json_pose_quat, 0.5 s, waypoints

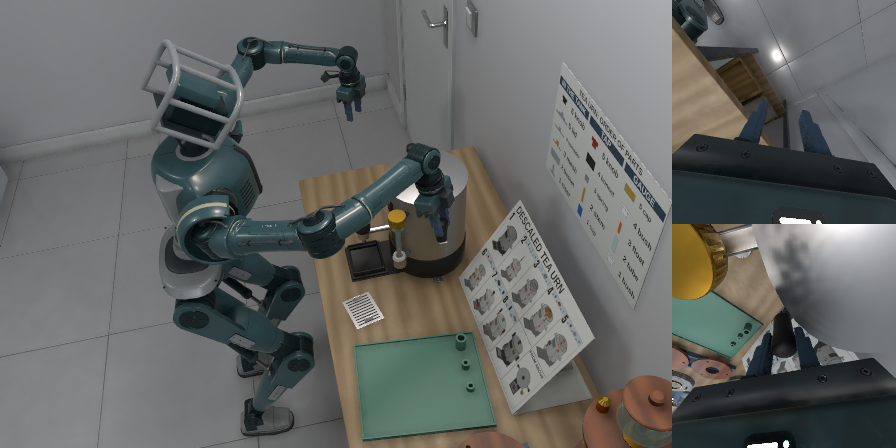R 595 -271 252, 17 -14 -98, 64 77 0, 30. L 490 417 132, 1 0 -100, 65 76 1, 44. Base. Camera 287 -1345 1432, 3 70 -71, 98 -16 -11
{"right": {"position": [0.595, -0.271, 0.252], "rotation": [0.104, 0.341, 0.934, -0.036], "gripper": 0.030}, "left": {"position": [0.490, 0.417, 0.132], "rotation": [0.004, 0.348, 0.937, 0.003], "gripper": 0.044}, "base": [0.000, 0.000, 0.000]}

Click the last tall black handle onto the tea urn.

{"right": {"position": [0.595, -0.271, 0.254], "rotation": [0.103, 0.340, 0.934, -0.040], "gripper": 0.045}}
